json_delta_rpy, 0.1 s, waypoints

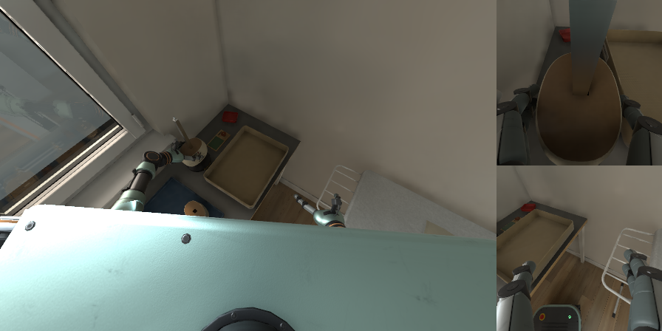R 302 -240 273, 77 3 -63, 3 -100 -1, 126, tips 0 -75 146, 12 74 147, -12 74 147. L 559 342 124, 66 -40 -64, -52 -86 0, 117, tips 0 66 146, 12 -66 147, -12 -70 148. Base. Head 4 64. Camera 114 6 896, 44 3 -90, 7 -100 0

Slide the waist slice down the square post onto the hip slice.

{"right": {"position": {"x": -0.6, "y": -0.1, "z": 0.2}, "rotation": {"roll": 0.1, "pitch": 0.0, "yaw": 0.4}, "thumb": {"thumb_x": 0.0, "thumb_y": 0.1, "thumb_z": 0.0}, "index": {"index_x": 0.0, "index_y": -0.1, "index_z": 0.0}, "middle": {"middle_x": 0.0, "middle_y": -0.1, "middle_z": 0.0}}, "left": {"position": {"x": -19.3, "y": 10.7, "z": 18.4}, "rotation": {"roll": 0.2, "pitch": 0.4, "yaw": -0.5}, "grip": 1.00, "thumb": {"thumb_x": 0.0, "thumb_y": 5.5, "thumb_z": -0.6}, "index": {"index_x": 0.0, "index_y": -5.5, "index_z": 0.0}, "middle": {"middle_x": 0.0, "middle_y": -1.3, "middle_z": -0.7}}, "base": {"forward": 0.1, "left": -0.4, "turn_left": 0.0}}
